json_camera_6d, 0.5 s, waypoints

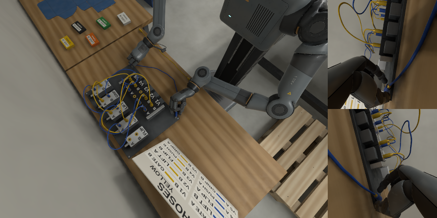R -183 -269 879, -62 26 74, -40 71 -58, 8, tips 16 29 123, 25 64 125, 6 44 75, -13 41 66. L 64 18 764, -9 93 37, 94 -4 34, 9, tips 16 -28 124, 25 -64 125, 6 -44 75, -13 -40 67. Base. Camera 754, -5 -34 -94
{"right": {"position": [-0.183, -0.269, 0.879], "rotation": [0.674, 0.656, 0.340, -0.397, 0.710, -0.581], "gripper": 0.008, "thumb": [0.016, 0.029, 0.123], "index": [0.025, 0.064, 0.125], "middle": [0.006, 0.044, 0.075], "ring": [-0.013, 0.041, 0.066]}, "left": {"position": [0.064, 0.018, 0.764], "rotation": [-0.330, -0.375, 0.866, 0.940, -0.043, 0.340], "gripper": 0.009, "thumb": [0.016, -0.028, 0.124], "index": [0.025, -0.064, 0.125], "middle": [0.006, -0.044, 0.075], "ring": [-0.013, -0.040, 0.067]}, "base": [0.000, 0.000, 0.000]}

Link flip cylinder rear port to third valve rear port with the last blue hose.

{"right": {"position": [-0.180, -0.269, 0.884], "rotation": [0.589, 0.666, 0.459, -0.331, 0.716, -0.614], "gripper": 0.009, "thumb": [0.016, 0.029, 0.123], "index": [0.026, 0.064, 0.125], "middle": [0.006, 0.044, 0.075], "ring": [-0.013, 0.041, 0.066]}, "left": {"position": [0.065, 0.018, 0.768], "rotation": [-0.315, -0.369, 0.874, 0.942, -0.011, 0.335], "gripper": 0.009, "thumb": [0.016, -0.028, 0.124], "index": [0.025, -0.063, 0.125], "middle": [0.006, -0.044, 0.075], "ring": [-0.013, -0.040, 0.067]}, "base": [0.000, 0.000, 0.000]}
